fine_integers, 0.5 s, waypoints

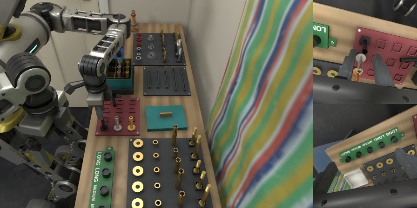R 342 -307 270, 0 0 -100, 0 100 0, 110. L 346 -56 99, 0 0 -100, -21 98 0, 32. Base. Camera 619 -617 777, -9 68 -72, 99 17 4
34157,-30654,27038,-5,-31415,-2,11000,34616,-5601,9862,-3254,31217,21,3208,0,0,0

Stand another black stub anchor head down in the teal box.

34157,-30650,27033,-7,-31413,-4,11000,34610,-5536,7292,-3261,31301,-10,2398,-15,0,-1
